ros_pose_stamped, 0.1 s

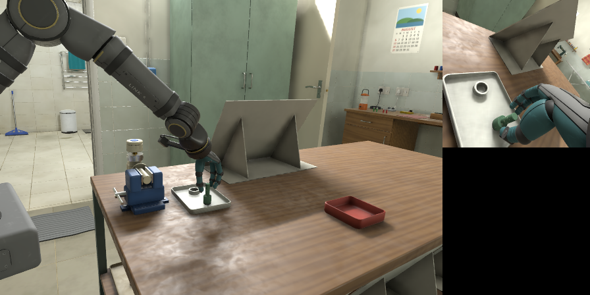R 569 -95 56, -1 0 -100, 99 14 -1, 33, tips 13 16 105, 20 62 106, 5 61 105. Base. Camera 92 -649 350, 66 71 -25, 74 -68 4
pose: {position: {x: 0.5688, y: -0.0945, z: 0.0564}, orientation: {x: -0.655, y: -0.756, z: 0.001, w: 0.003}}
gripper: {position: 0.0327}
thumb: {thumb_x: 0.0129, thumb_y: 0.0160, thumb_z: 0.1047}
index: {index_x: 0.0205, index_y: 0.0616, index_z: 0.1057}
middle: {middle_x: 0.0049, middle_y: 0.0610, middle_z: 0.1054}
base: {forward: 0.0000, left: 0.0000, turn_left: 0.000}

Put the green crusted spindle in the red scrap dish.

pose: {position: {x: 0.5682, y: -0.0940, z: 0.0463}, orientation: {x: -0.655, y: -0.755, z: 0.001, w: 0.003}}
gripper: {position: 0.0232}
thumb: {thumb_x: 0.0129, thumb_y: 0.0250, thumb_z: 0.1037}
index: {index_x: 0.0195, index_y: 0.0566, index_z: 0.1047}
middle: {middle_x: 0.0049, middle_y: 0.0560, middle_z: 0.1044}
